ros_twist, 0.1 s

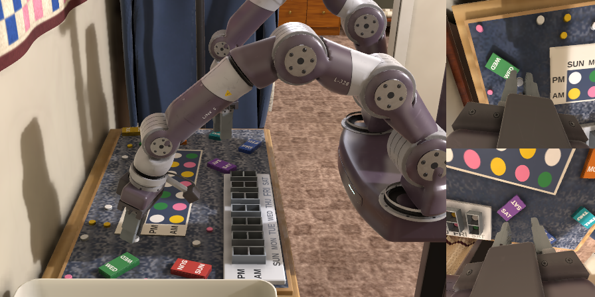R 426 -216 888, 1 0 -100, 35 -94 0, 41. L 603 194 852, 30 -9 -95, -32 -95 -1, 16. Base. Camera 430 1117 1466, 0 -90 -43, -100 0 0

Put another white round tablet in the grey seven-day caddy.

right_twist: {linear: {x: 0.000, y: 0.000, z: 0.000}, angular: {x: 0.00, y: 0.00, z: 0.00}}
right_gripper: {position: 0.041}
left_twist: {linear: {x: -0.226, y: 0.014, z: 0.026}, angular: {x: 0.00, y: 0.04, z: -0.62}}
left_gripper: {position: 0.014}
cmd_vel: {linear: {x: 0.000, y: 0.000}, angular: {z: 0.00}}
